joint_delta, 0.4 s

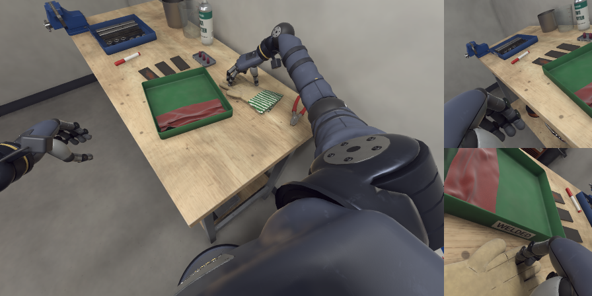R joints 38 50 -4 62 74 -82 -68, 581 -513 39, 11 -7 -99, 66 75 2, 96, tips 12 -8 124, 23 102 125, 6 102 126, -10 40 66, -21 39 59. L joints 101 49 -106 127 -138 47 -90, 510 61 158, 14 -36 -92, -94 25 -24, 36, tips 15 -21 124, 21 -73 126, 4 -73 125, -13 -73 122, -28 -75 109. Torso joints 727. Camera 108 -43 527, 45 -34 -82, -61 -80 0

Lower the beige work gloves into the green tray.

R376528560636471558685499t504500500i500499501m500499499r500500499l499500499 L500499500500500500500499t500500500i500500500m500499500r500500500
